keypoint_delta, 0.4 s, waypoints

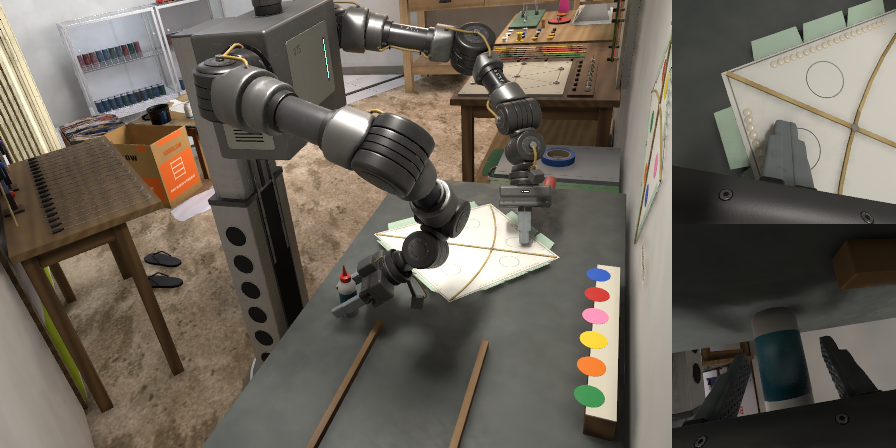R -83 675 848, -84 53 9, -11 0 -99, 68. L 340 697 1022, -14 82 -56, -97 0 24, 0. Base. Camera 713, -7 50 86, 99 14 0

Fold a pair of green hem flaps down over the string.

R512476497506507503505508503 L500502500499500500499500500
